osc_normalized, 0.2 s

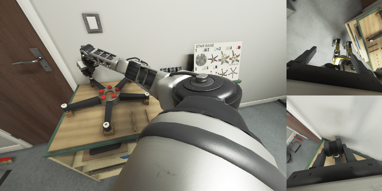R 714 -405 131, 65 -13 -75, -21 -98 0, 51. L 295 235 485, 0 0 -100, 0 -100 0, 110. Base. Head -60 42. Camera 82 -72 449, 37 -64 -67, -87 -50 0

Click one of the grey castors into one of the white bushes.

[0.004, 0.003, 0.000, -0.006, 0.010, -0.001, -0.16, 0.000, 0.000, 0.000, 0.000, 0.000, 0.000, -1.00, 0.000, 0.000, 0.000, 0.000, 0.000]
